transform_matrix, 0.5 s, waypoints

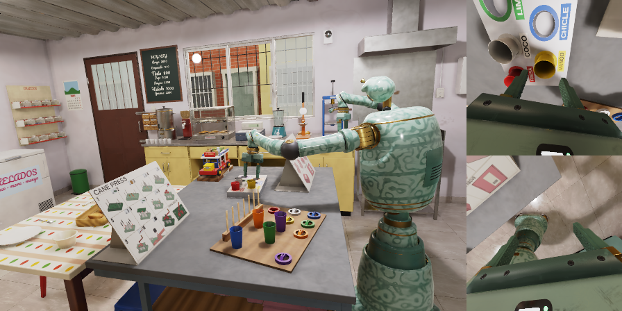R 431 -174 1130, -1 0 -100, 26 -97 0, 110. L 555 494 968, -2 17 -99, -92 -40 -5, 63. Base. Camera -610 1439 1413, 79 -57 -21, -59 -80 -7
right matrix: 0.965 0.260 -0.009 0.431 0.260 -0.966 0.000 -0.174 -0.008 -0.003 -1.000 1.130; gripper: 0.110
left matrix: 0.398 -0.917 -0.023 0.555 -0.902 -0.396 0.170 0.494 -0.165 -0.047 -0.985 0.968; gripper: 0.063
base: 0.000 0.000 0.000

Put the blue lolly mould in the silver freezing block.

right matrix: 0.965 0.260 -0.008 0.431 0.260 -0.965 0.000 -0.174 -0.008 -0.003 -1.000 1.130
left matrix: 0.773 -0.620 0.137 0.533 -0.620 -0.783 -0.047 0.486 0.136 -0.049 -0.990 1.032; gripper: 0.072
